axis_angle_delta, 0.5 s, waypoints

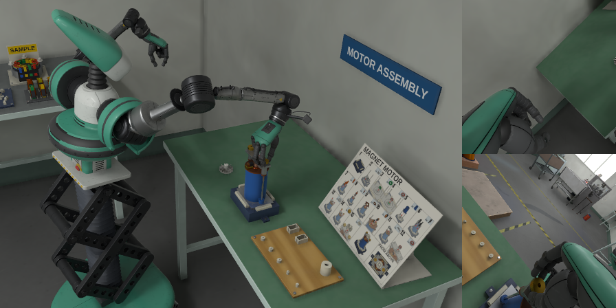R 372 -531 237, -3 -1 -100, -100 -8 3, 21, tips 11 24 125, 23 59 124, 6 62 124, -10 43 56, -22 41 51. L 411 184 338, -1 0 -100, -91 42 1, 8, tips 15 -31 124, 15 -63 126, 7 -44 74, -10 -40 66, -22 -39 59. Base. Camera -630 -1513 1161, 55 64 -54, 77 -64 3

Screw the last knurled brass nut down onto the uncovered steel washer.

right position: -0.2 -0.2 -0.1; rotation: 0.17 0.92 -0.35 0.2; gripper: 2.8; thumb: 0.1 -0.1 -0.1; index: 0.0 0.4 0.0; middle: 0.0 0.4 0.0; ring: 0.0 -0.1 0.0; little: 0.1 -0.1 0.1
left position: -0.1 -0.1 0.0; rotation: 0.85 -0.52 0.03 0.1; gripper: 0.7; thumb: 0.0 0.0 0.0; index: 0.0 0.1 -0.1; middle: 0.0 0.0 0.0; ring: 0.0 0.0 0.0; little: 0.0 0.0 -0.1
